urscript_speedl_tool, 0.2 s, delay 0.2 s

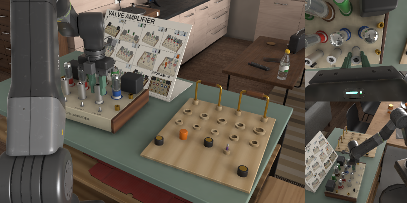R -180 507 966, 0 100 0, 89 0 -45, 27. Base. Camera 610, 0 49 87, 100 -1 0

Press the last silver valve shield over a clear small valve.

speedl(in_tool([0.000, 0.000, 0.000, 0.00, 0.00, 0.00]), a=5)
rq_move(255)
set_base([0.000, 0.000, 0.00])
